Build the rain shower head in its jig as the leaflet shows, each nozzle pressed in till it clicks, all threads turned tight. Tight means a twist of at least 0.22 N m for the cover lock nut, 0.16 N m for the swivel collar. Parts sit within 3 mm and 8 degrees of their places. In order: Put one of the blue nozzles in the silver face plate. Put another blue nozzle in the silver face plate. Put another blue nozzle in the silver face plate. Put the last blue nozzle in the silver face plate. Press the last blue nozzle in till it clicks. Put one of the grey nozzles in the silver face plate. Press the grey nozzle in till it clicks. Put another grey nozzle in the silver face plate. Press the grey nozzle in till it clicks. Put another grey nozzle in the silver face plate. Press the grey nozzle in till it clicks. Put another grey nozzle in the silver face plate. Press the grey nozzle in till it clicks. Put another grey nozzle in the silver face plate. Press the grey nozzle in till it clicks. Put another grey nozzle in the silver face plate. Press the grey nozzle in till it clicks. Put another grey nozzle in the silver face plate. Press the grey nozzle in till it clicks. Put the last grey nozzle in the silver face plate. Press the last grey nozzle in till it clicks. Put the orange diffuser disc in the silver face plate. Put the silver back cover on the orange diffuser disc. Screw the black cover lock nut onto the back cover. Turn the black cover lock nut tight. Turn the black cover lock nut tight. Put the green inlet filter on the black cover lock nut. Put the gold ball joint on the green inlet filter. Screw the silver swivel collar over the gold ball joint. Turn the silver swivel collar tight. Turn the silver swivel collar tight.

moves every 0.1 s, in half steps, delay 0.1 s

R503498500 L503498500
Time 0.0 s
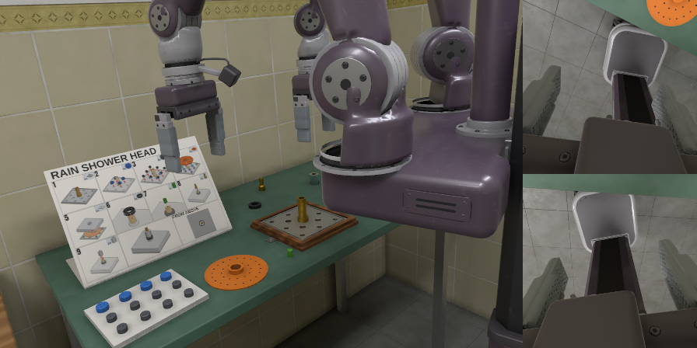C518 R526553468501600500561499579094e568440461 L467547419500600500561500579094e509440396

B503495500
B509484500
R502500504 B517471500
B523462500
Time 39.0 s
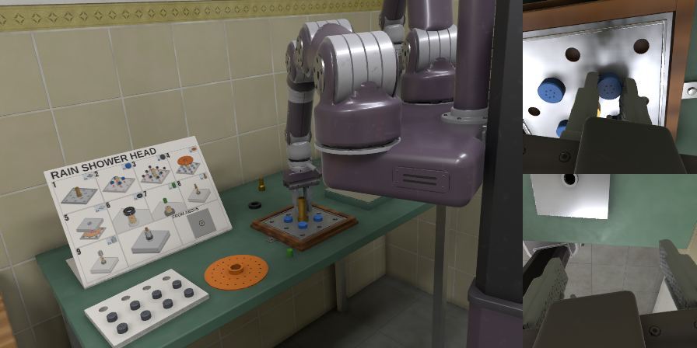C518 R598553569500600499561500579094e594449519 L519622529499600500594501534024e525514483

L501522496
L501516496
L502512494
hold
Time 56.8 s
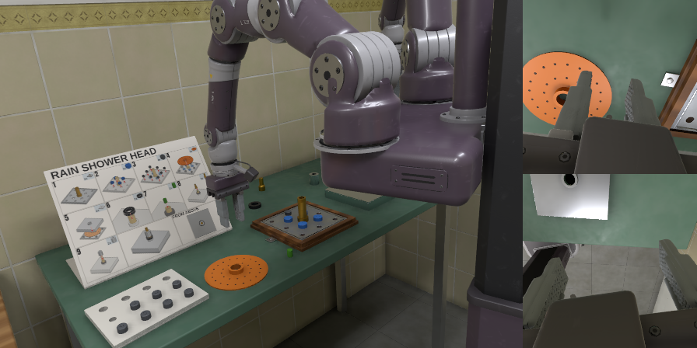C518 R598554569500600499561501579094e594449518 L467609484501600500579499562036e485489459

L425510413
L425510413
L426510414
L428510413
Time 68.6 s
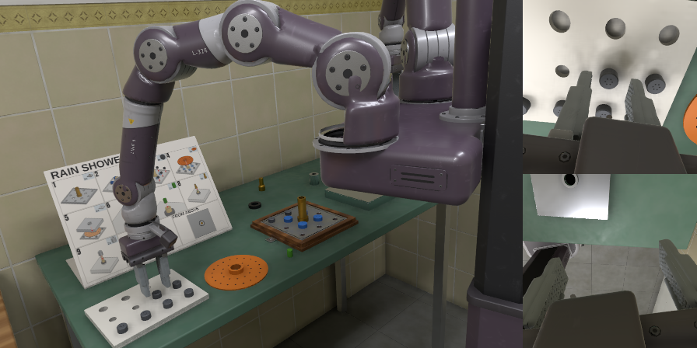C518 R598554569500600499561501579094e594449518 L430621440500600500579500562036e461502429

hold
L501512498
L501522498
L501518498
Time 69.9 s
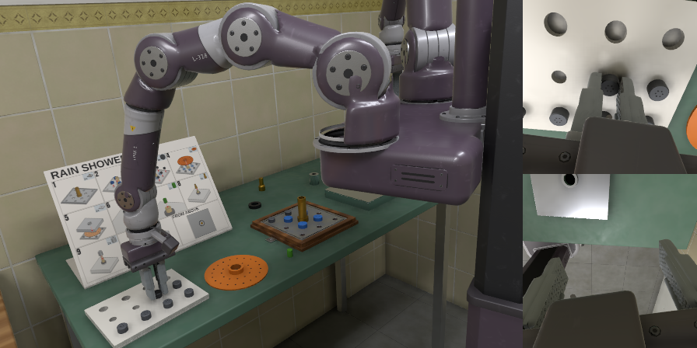C518 R598554569500600499561501579094e594449518 L430624440500600500579500562018e460504429

L519460514
L539454531
L559462551
L575474566
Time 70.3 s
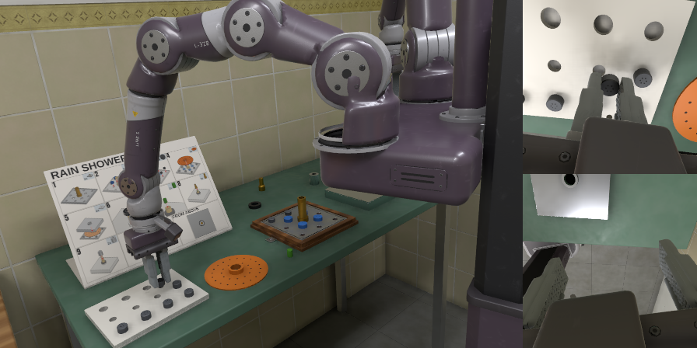C518 R598553569500600499561500579094e594449518 L437615446500600500579500562018e464495434

L584486574
L584490577
L586492575
L584492574
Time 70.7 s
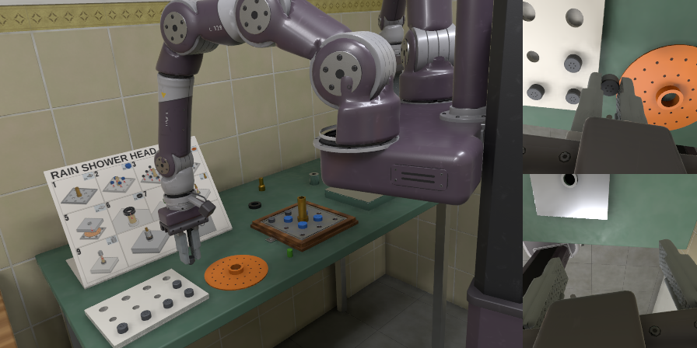C518 R598554569500600499561500579094e594449518 L452613460500600500579500562018e474490447

L584494574
L584494574500500500500
L584492577
L584492577
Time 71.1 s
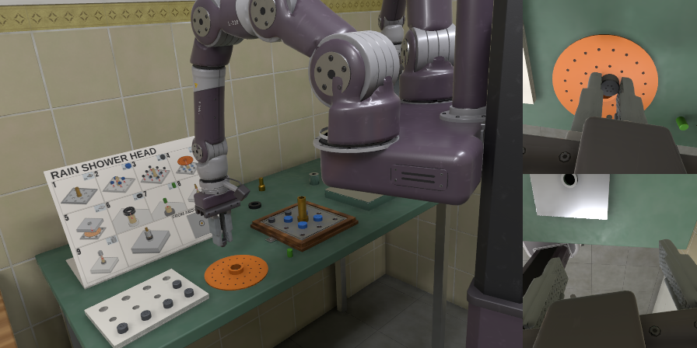C518 R598554569500600499561500579094e594449518 L470612476499600499579501562018e487489460

L584494577
L583494575
L584494574
L584494574
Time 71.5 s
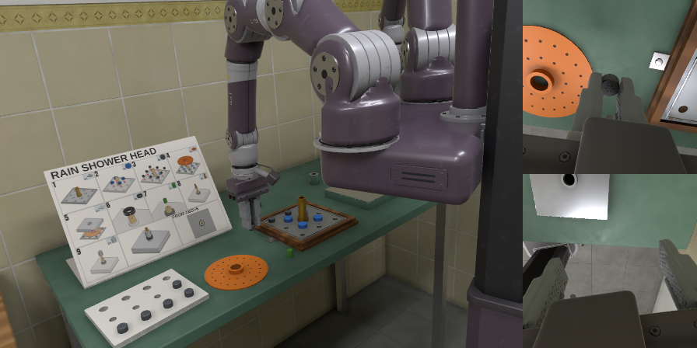C518 R598554569500600499561501579094e594449518 L487611492499600499579501562018e501489470

L580500570
L571508565
L553522549
L536530532
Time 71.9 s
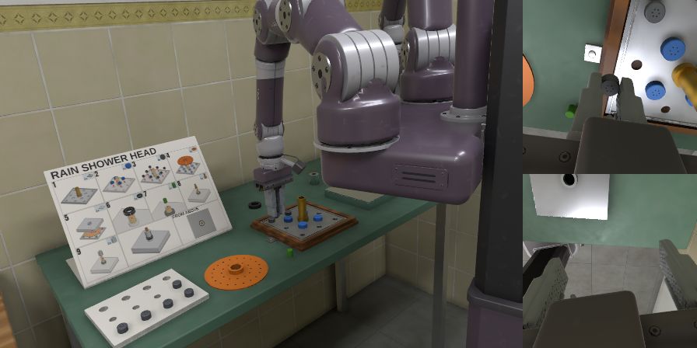C518 R598554569500600499561501579094e594449518 L502612506499600499579501562018e512493476

L518522513
hold
hold
L501498498
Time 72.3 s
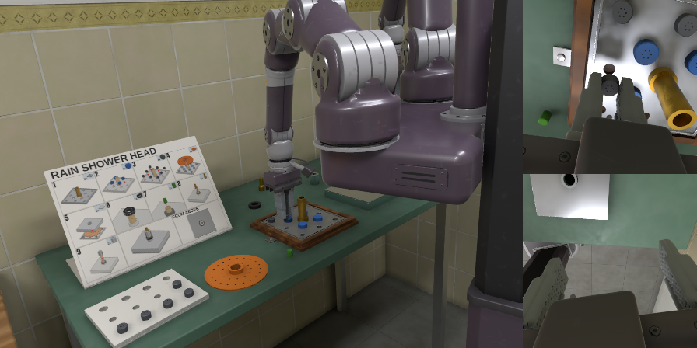C518 R598554569500600499561501579094e594449518 L506616509500600500579500562018e514496477

L501500498
L501512498
L500526497
L500528497
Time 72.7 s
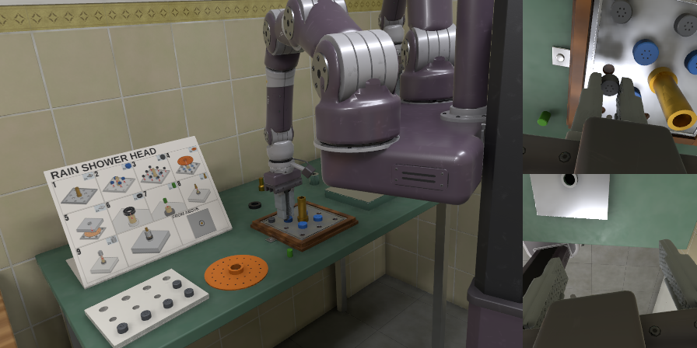C518 R598554569500600499561501579094e594449518 L506617509500600500579500562018e514499478

L500522497
L501516498
L501514496
L501510496
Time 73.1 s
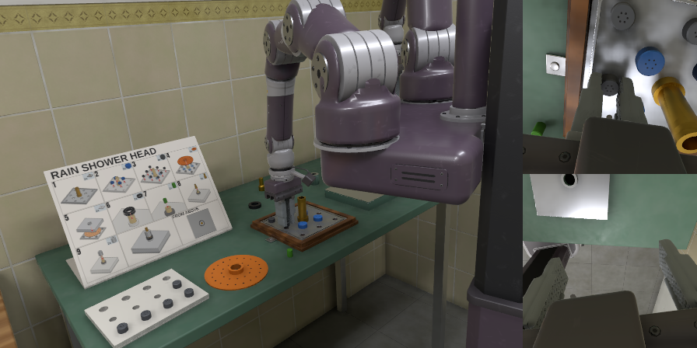C518 R598554569500600499561501579094e594449518 L506622509500600500579500562018e514502478

L501510498
L501510498
hold
hold
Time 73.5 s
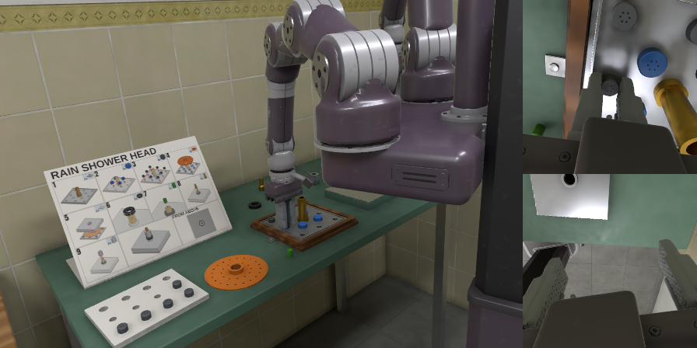C518 R598554569500600499561501579094e594449518 L506623509499600500579501562018e514503478

L501502498
L501498498501500498510
L501498498501500498509
hold
L500496497500500500500
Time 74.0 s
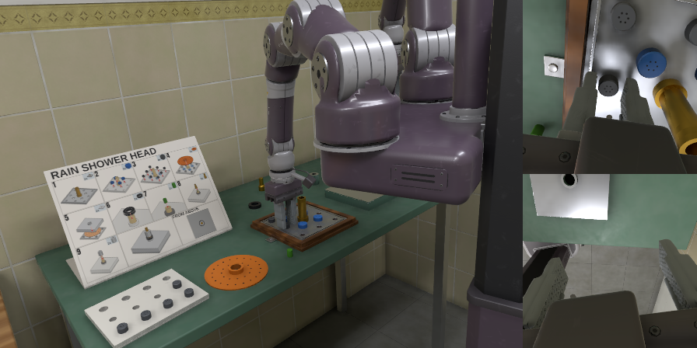C518 R598554569500600499561501579094e594449518 L506623509500600500579500562027e514503478

L500494497
L500484500
L500474500
L498478499
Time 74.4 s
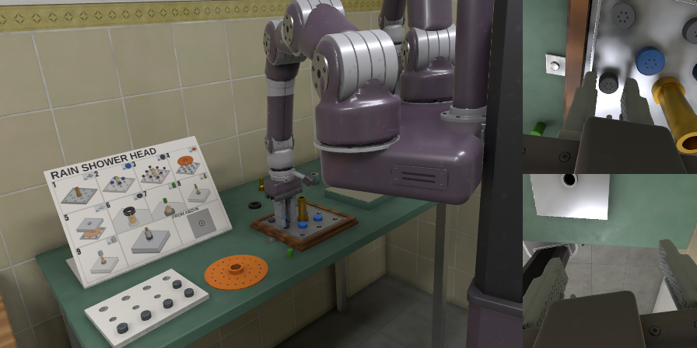C518 R598554569500600499561501579094e594449518 L506619509500600500579500562027e514500478

hold
hold
L500500497500500500473
L501498498
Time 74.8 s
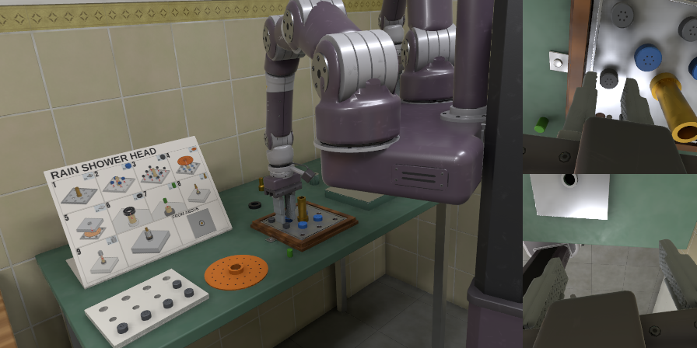C518 R598554569500600499561501579094e594449518 L505619509500600500579500562012e514500478

hold
hold
L500500497
L500506497
L500514497
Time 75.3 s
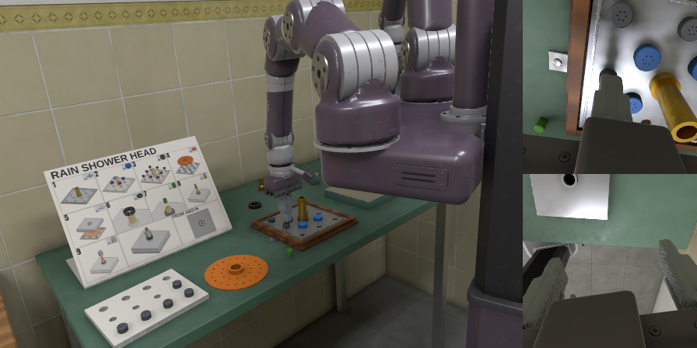C518 R598554569500600499561501579094e594449518 L506619509500600500579500562000e514500478

L500524497
L500528497
L501522496
L501518496
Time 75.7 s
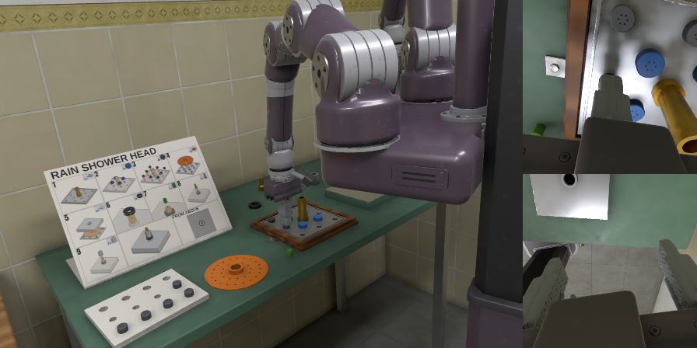C518 R599553569500600499561500579094e594449518 L505622509500600500579500562000e513503478

L501512496
L501506496
hold
L501504496
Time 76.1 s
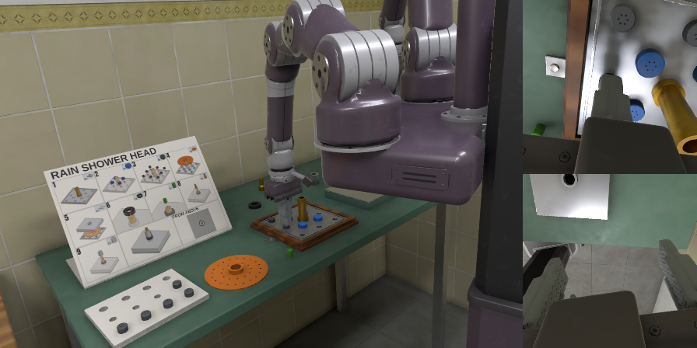C518 R598554569500600499561501579094e594449518 L505622509500600500579500562000e514502478

hold
hold
L501494496
L498482493500500500536
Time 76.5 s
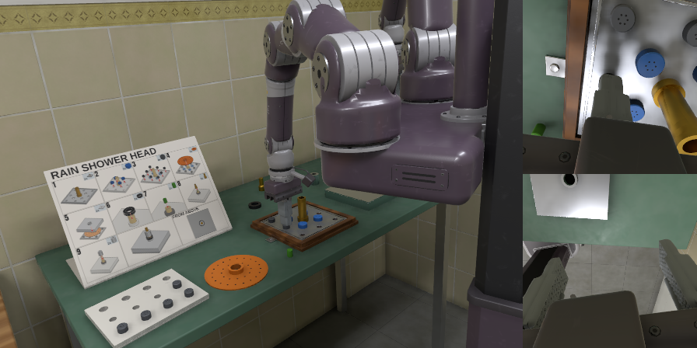C518 R598554569500600499561501579094e594449518 L505622509500600500579500562000e514502478

L483466483
L465458464
L443466444
L427482428
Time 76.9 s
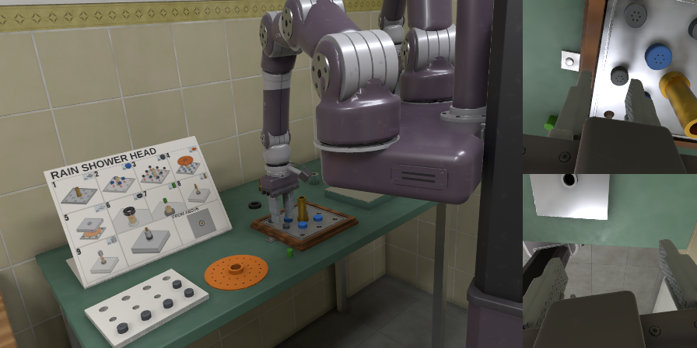C518 R598554569500600499561501579094e594449518 L501615505500600501579500562036e508494474

L418494423
L417498422
L418500420
L418500420
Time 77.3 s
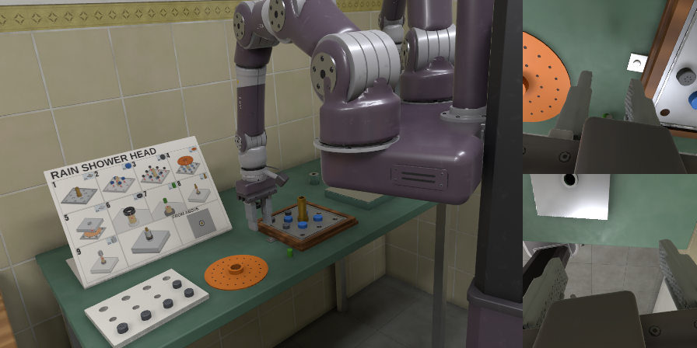C518 R598554569500600499561501579094e594449518 L484614489500600501579500562036e494491466

L418500420
L415500420
L415500420
L417502422
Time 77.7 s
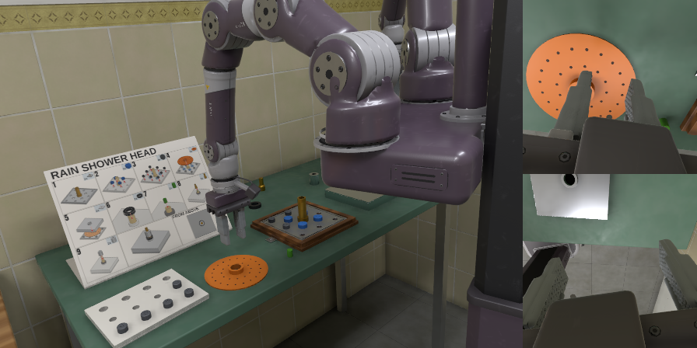C518 R598554569500600499561501579094e594449518 L467614473500600500579500562036e481491455

L417502422
L417502422500500500500
L421508426
L429516435
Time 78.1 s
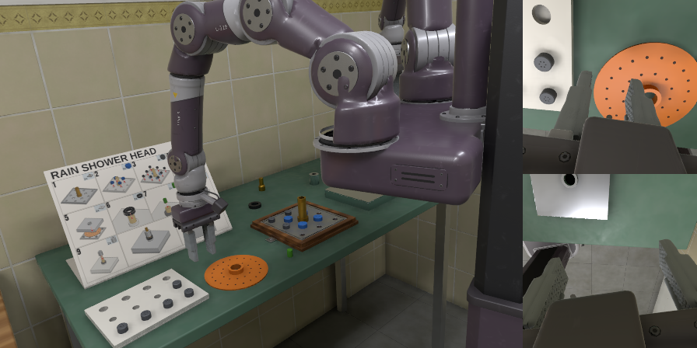C518 R598554569500600499561501579094e594449518 L450615457501600501579499562036e470493442

L449526449
L467530468
L485522484
hold
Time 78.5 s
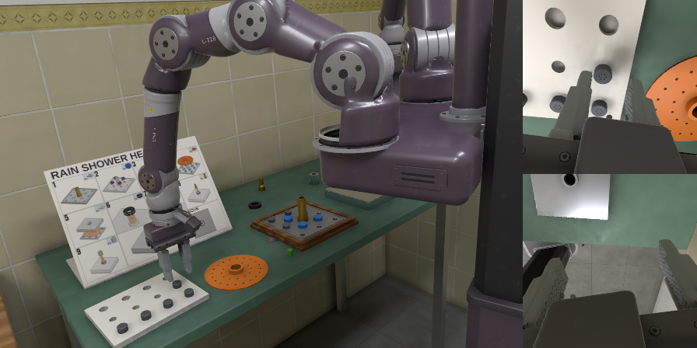C518 R598554569500600499561501579094e594449518 L440621449501600500579499562036e465499436

hold
hold
L500512500
L500522500
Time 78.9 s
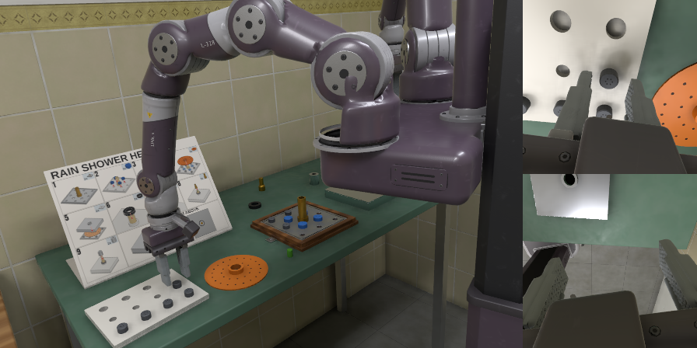C518 R598554569500600499561501579094e594449518 L440621448500600500579500562036e465500436

L501518498
hold
hold
L501498498500500500464
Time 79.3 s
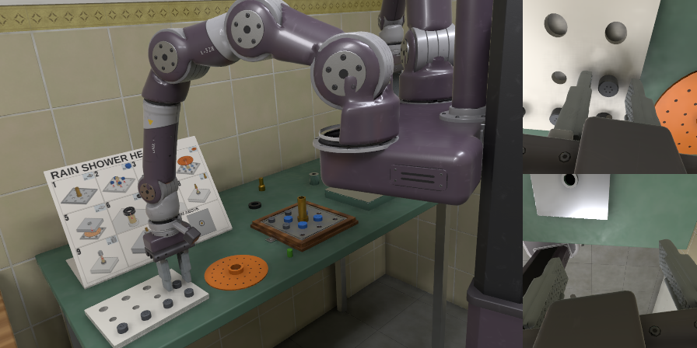C518 R598554569500600499561501579094e594449518 L440624448500600500579500562036e465503437

hold
hold
hold
L498496499
L498486499
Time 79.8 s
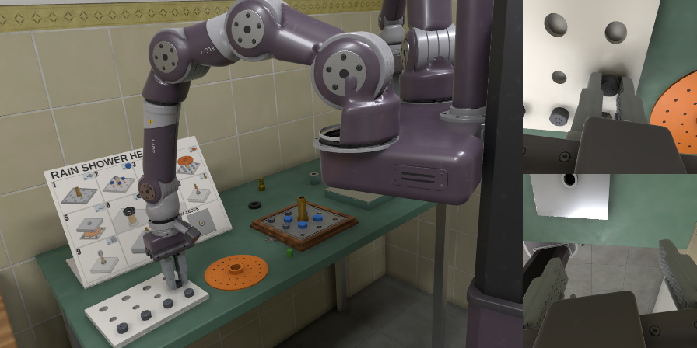C518 R598554569500600499561501579094e594449518 L440624449500600500579500562018e465503437

L504474501
Re500502500 L526468512e510464516
L550468528
L572474542
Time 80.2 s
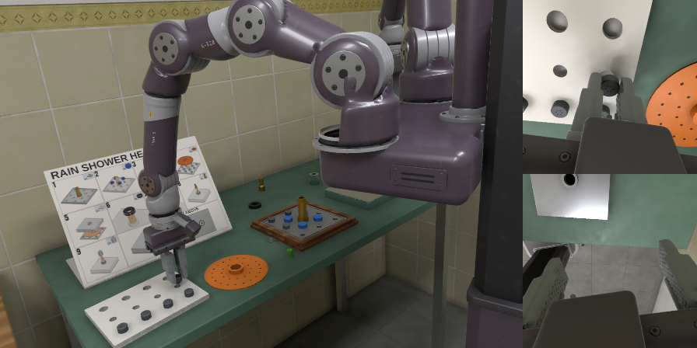C518 R598553569500600499561500579094e594449518 L445619452500600500579500562018e467496440

L586480551500500500500
L594486556
L594488556
L594488556
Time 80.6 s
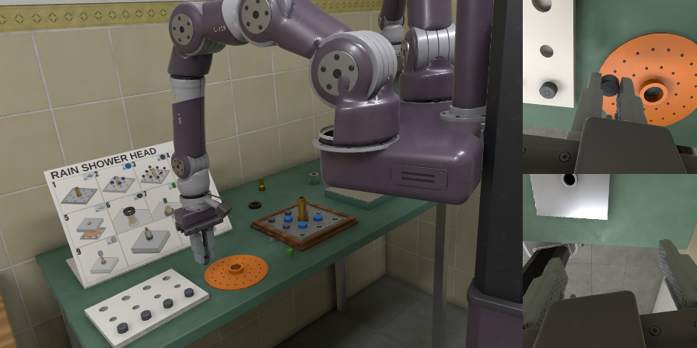C518 R598554569500600499561500579094e594449518 L461616462499600500579501562018e477491451

L594488556
L594490556
L593490558
L593488558
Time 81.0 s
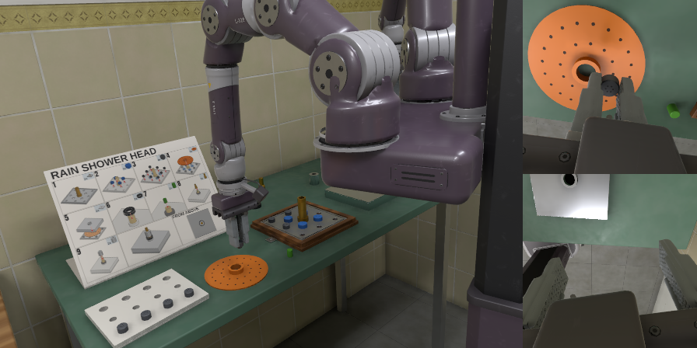C518 R598554569500600499561500579094e594449518 L480614474500600500579501562018e492488462

L593488558
L594490556
L593492558
L587496555
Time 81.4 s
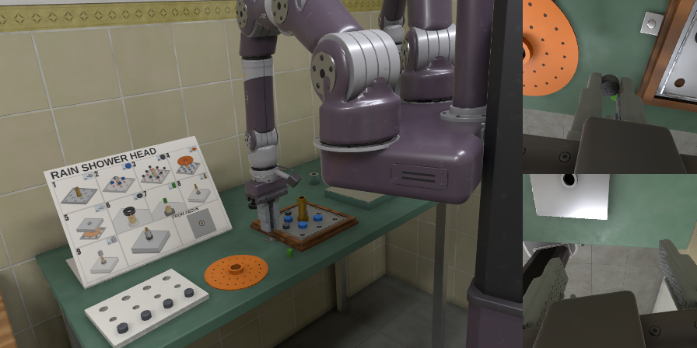C518 R598554569500600499561500579094e594449518 L499611486500600500579501562018e508486471

L580504549
L561518537
L538528523
L518522510
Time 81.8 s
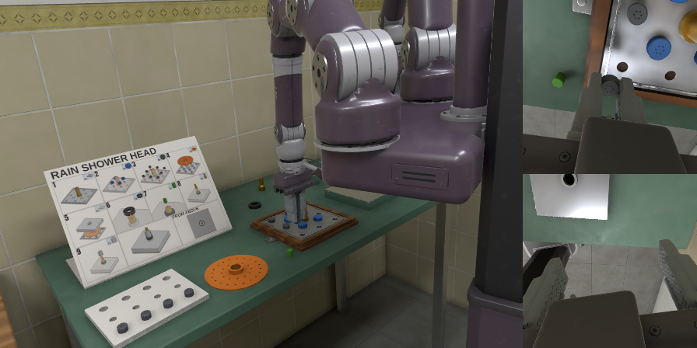C518 R598554569500600499561501579094e594449518 L514614495500600500579500562018e518490476

hold
L501498498
hold
L501500498
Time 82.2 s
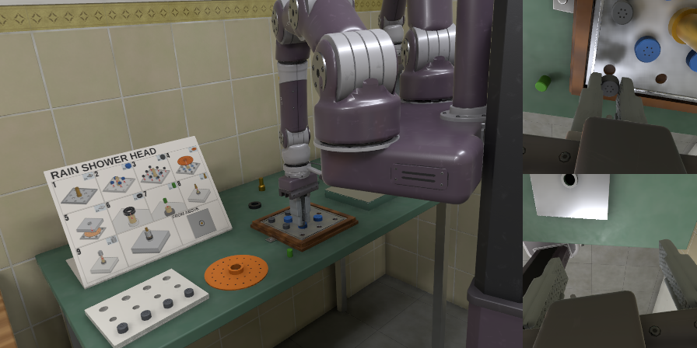C518 R598554569500600499561501579094e594449518 L515616496500600500579500562018e519491476

L501514498
L501526498
L500526497
L500520497
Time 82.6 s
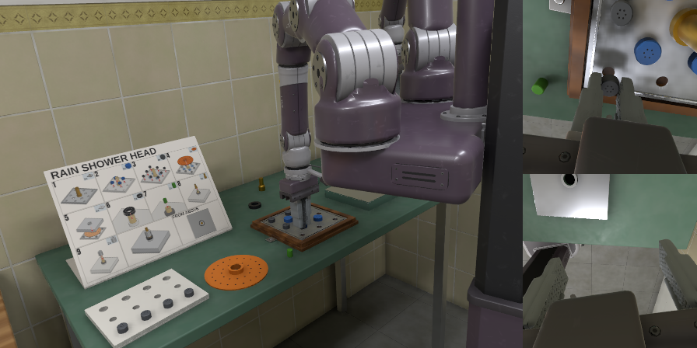C518 R598554569500600499561501579094e594449518 L516619496500600500579500562018e519495477

L500518497
L500514497
L500512497
L501510498
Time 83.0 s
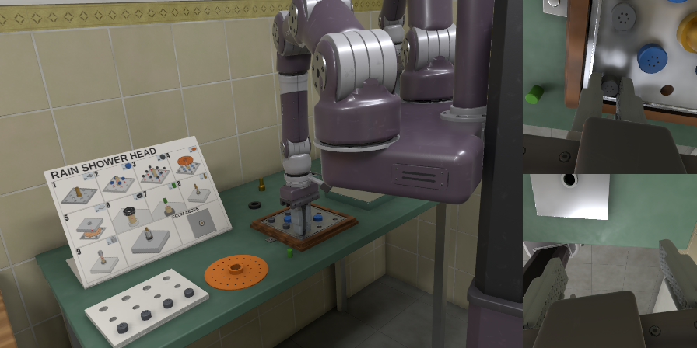C518 R598554569500600499561501579094e594449518 L515622496500600500579500562018e519498478

L501510498
hold
L501508498500500500500
hold
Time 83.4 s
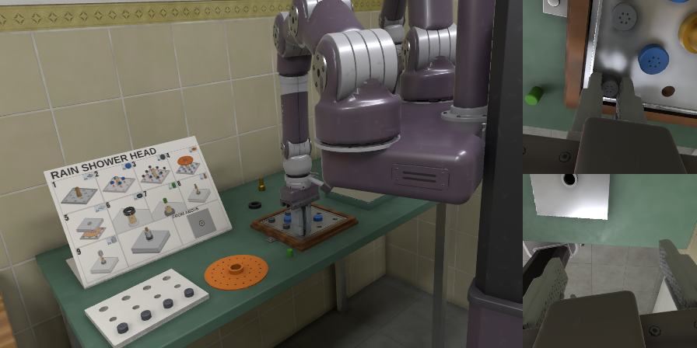C518 R598554569500600499561501579094e594449518 L515623496500600500579500562018e519498478

hold
L501502498
L501498498500500500510
L501498498500500500509
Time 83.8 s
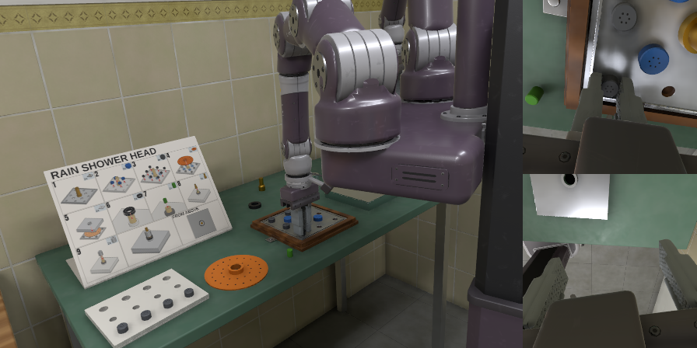C518 R598554569500600499561501579094e594449518 L516623496500600500579501562028e519498478

hold
hold
L500494497
L498484499
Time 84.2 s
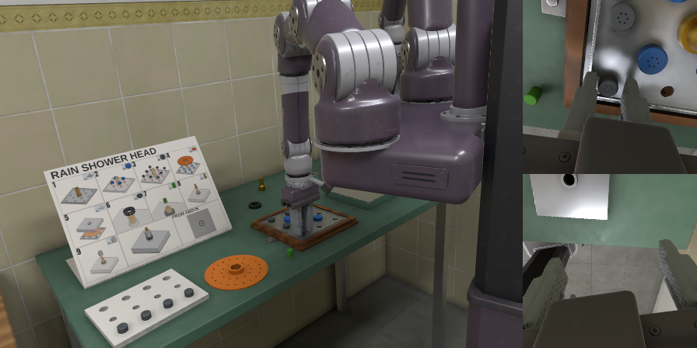C518 R598554569500600499561501579094e594449518 L516623496500600500579500562027e519498478

L498474499
L500478497
hold
hold
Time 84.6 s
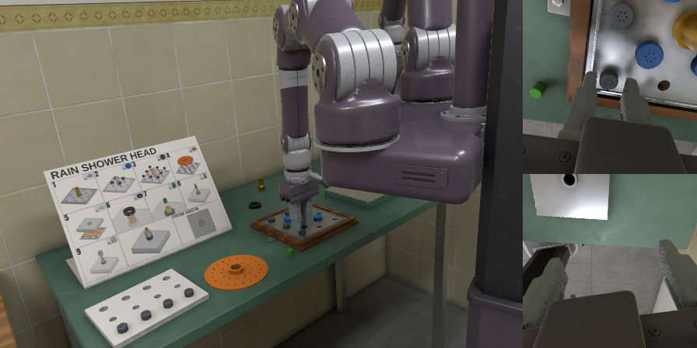C518 R598554569500600499561501579094e594449518 L515619496500600500579500562027e519495477

L498498499500500500473
hold
L501498498
hold
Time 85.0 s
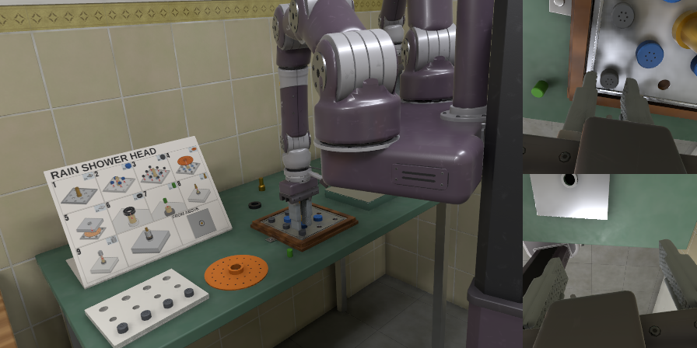C518 R598554569500600499561501579094e594449518 L515619496500600500579500562027e519495477

hold
L500500497
hold
L500506497
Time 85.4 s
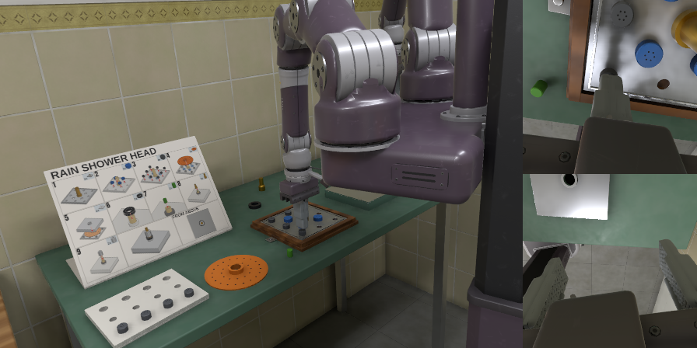C518 R598554569500600499561501579094e594449518 L515619496500600500579500562000e519495477

L500514497
L500524497
L500528497
L500522497
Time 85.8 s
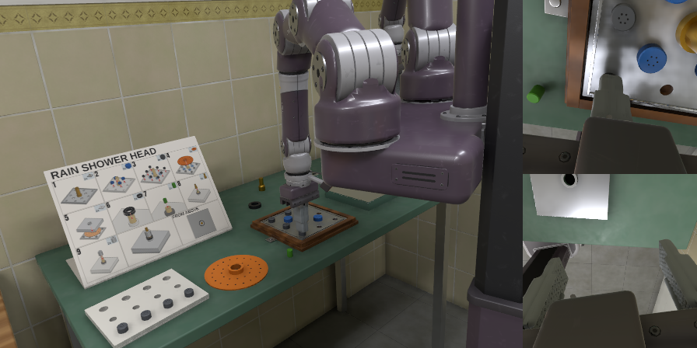C518 R598553569500600499561501579094e594449518 L515622496500600500579501562000e519498478

L501518498
L501512498
L501506498
L500504497
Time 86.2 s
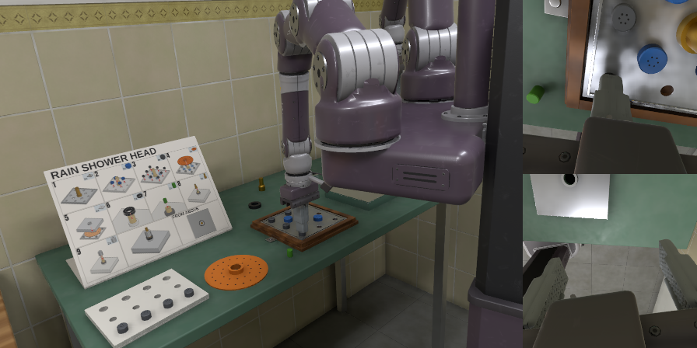C518 R598554569500600499561501579094e594449518 L515622496499600500579501562000e519498478

hold
hold
hold
L501494498
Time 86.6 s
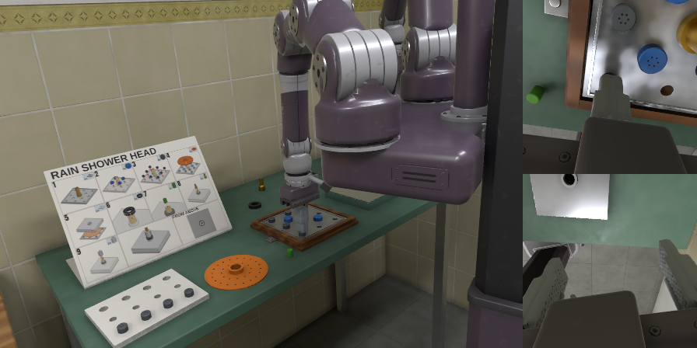C518 R598554569500600499561501579094e594449518 L515622496500600500579500562000e519498478

L497484495501500498536
L479474479
L455470458
L432476438
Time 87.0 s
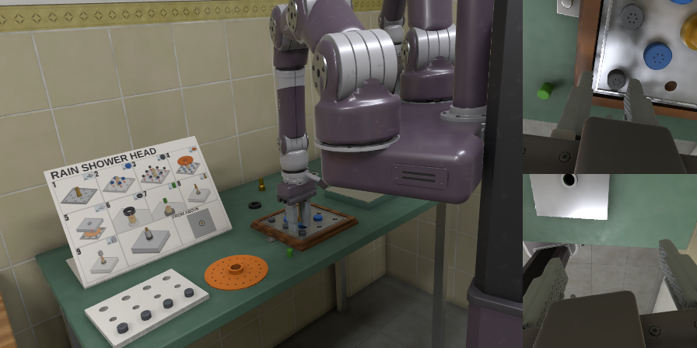C518 R598554569500600499561501579094e594449518 L511618493500600500579500562036e515493475

L419486429
L414492422
L414492422
L414494422
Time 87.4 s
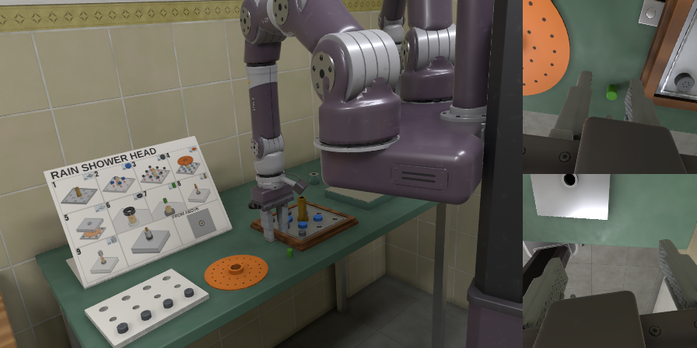C518 R598554569500600499561501579094e594449518 L493615478500600500579500562036e499489467

L414494422
L414494422
L413494423
L412494425e433496425
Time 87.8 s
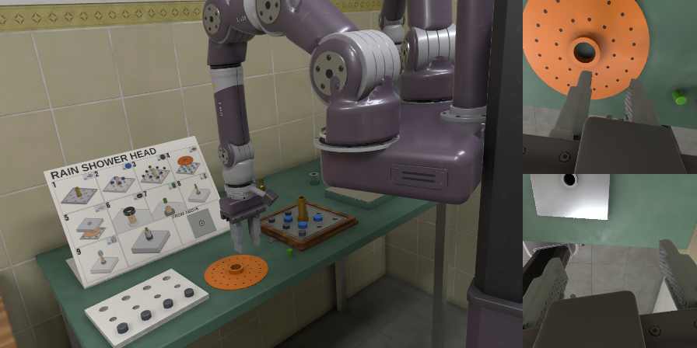C518 R598554569500600499561501579094e594449518 L476615462500600500579500562036e483488455

Re499498502 L412492425e444500419
L409492425
L409492425
L411496422
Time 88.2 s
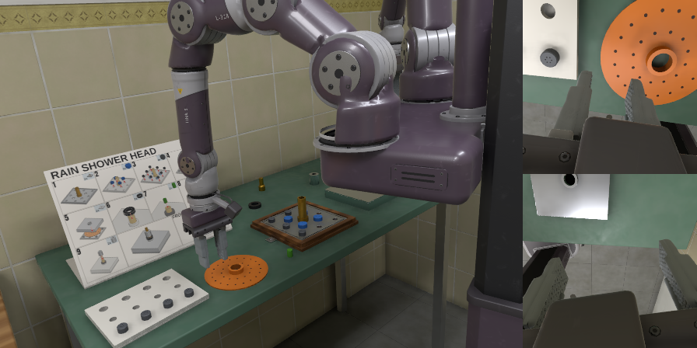C518 R598554569500600499561501579094e594449518 L455613445501600501579499562036e471488438

L411494422
L411494422
L411494422
L411496422
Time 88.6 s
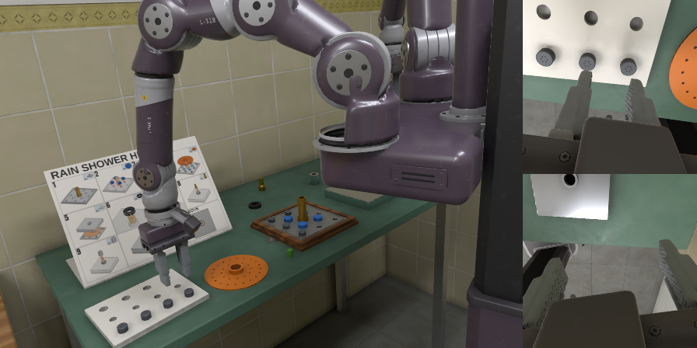C518 R598554569500600499561501579094e594449518 L437612429500600501579499562036e464490424

L413502423
L423514433
L435526443
L456538462
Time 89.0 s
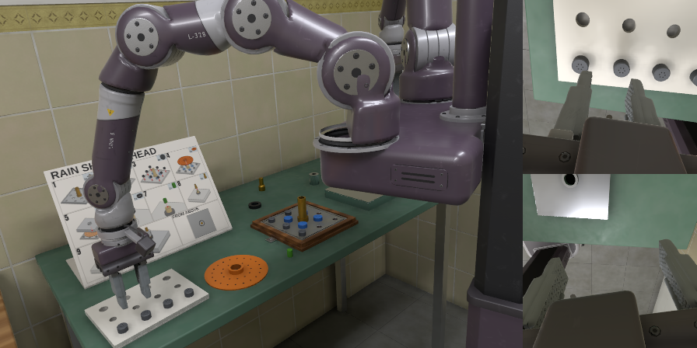C518 R598553569500600499561501579094e594449518 L423615417501600500579499562036e458498413

L476542479
L492530491
hold
hold
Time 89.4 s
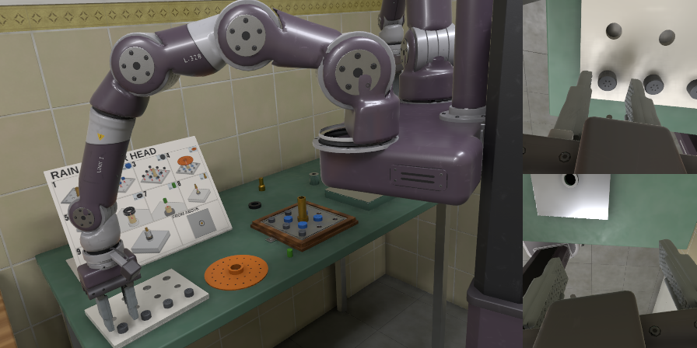C518 R598553569500600499561500579094e594449518 L420621414500600500579500562036e456504411

L500498500
hold
L500500500
L500512497
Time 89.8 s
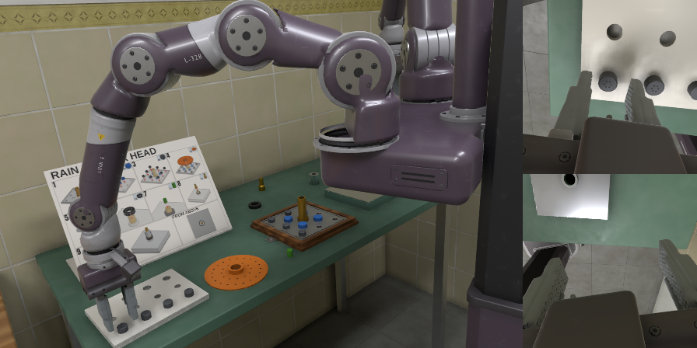C518 R598553569500600499561500579094e594449518 L420622415500600500579500562036e456505411

L501522496
L501518496
hold
hold
